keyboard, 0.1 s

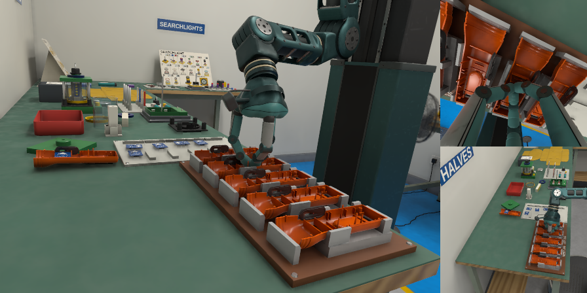R 79 187 573, -2 100 -1, -31 1 95, 0, tips 0 -5 150, 7 4 150, -8 5 150. Base. Camera 225, 2 27 96, 100 -8 0

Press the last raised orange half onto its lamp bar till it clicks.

> r5
